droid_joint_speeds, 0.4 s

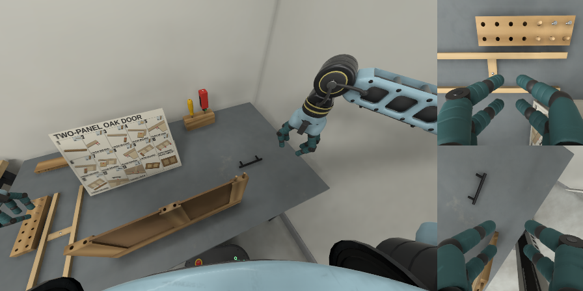R joints 110 72 -101 121 -80 94 4, 399 -276 300, -1 0 -100, -71 -71 0, 36, tips 19 -26 131, 19 26 131, -19 26 131, -19 -26 131. L joints 83 99 -101 81 -86 73 -3, 321 632 145, -1 0 -100, 96 27 -1, 14, tips 19 15 131, 19 -15 131, -19 -16 131, -19 16 131. Torso joints 770. Base. Camera 128 -7 664, 62 -7 -78, -10 -99 0

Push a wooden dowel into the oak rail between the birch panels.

[0.00, -0.06, 0.00, -0.02, 0.01, 0.00, 0.04, 0.68, 0.000, 0.000, 0.000, 0.000, 0.000, 0.000, 0.000, 0.000, 0.000, 0.000, 0.000, 0.000, -0.01, -0.05, -0.02, -0.09, 0.04, -0.02, -0.05, 0.87, 0.000, 0.000, 0.000, 0.000, 0.000, 0.000, 0.000, 0.000, 0.000, 0.000, 0.000, 0.000, 0.000, 0.025, 0.081, 0.006]
